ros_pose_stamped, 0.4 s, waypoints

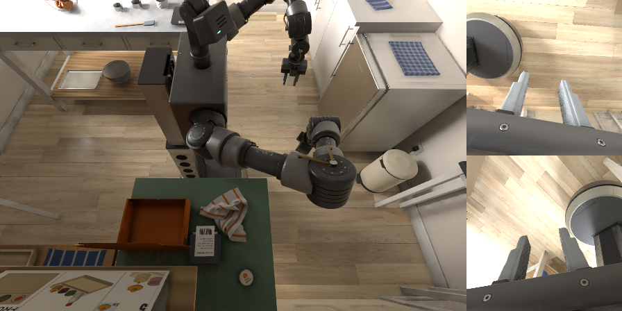R 468 -147 170, 5 32 -95, -56 -77 -29, 40. L 442 189 220, 3 -1 -100, 98 -17 3, 40. Base. Camera 154 -617 994, 0 46 -89, 100 -1 0
right_pose: {position: {x: 0.4680, y: -0.1466, z: 0.1697}, orientation: {x: -0.941, y: 0.295, z: 0.022, w: 0.162}}
right_gripper: {position: 0.0401}
left_pose: {position: {x: 0.4425, y: 0.1886, z: 0.2199}, orientation: {x: 0.765, y: 0.643, z: 0.008, w: 0.012}}
left_gripper: {position: 0.0401}
base: {forward: 0.0000, left: 0.0000, turn_left: 0.000}

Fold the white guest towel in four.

right_pose: {position: {x: 0.4673, y: -0.1466, z: 0.1700}, orientation: {x: -0.942, y: 0.295, z: 0.020, w: 0.157}}
left_pose: {position: {x: 0.4416, y: 0.1884, z: 0.2203}, orientation: {x: 0.767, y: 0.641, z: 0.008, w: 0.011}}
base: {forward: -0.0409, left: 0.0049, turn_left: -0.252}
